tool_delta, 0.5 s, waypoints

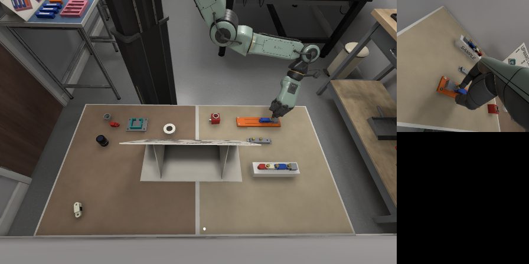R 376 672 510, -22 97 6, -23 1 -97, 9, tips 19 36 149, 21 76 150, 8 53 84, -14 49 78. Base. Camera 741, 2 86 50, 100 -2 0

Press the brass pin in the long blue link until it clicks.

R502500513500500500499t500501500i500500501m499500505r500499501 B500500500
